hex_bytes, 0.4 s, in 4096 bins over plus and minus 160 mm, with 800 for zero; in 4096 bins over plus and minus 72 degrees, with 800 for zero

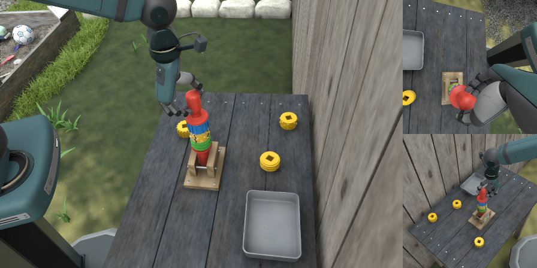R -80 487 578, 47 80 36, -64 59 -48, 38, tips 15 20 124, 21 73 125, 4 74 125. Camera 1533, -9 72 69, 99 12 0

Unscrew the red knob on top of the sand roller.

8197E78108014C83B6C12800800800800800800800800800
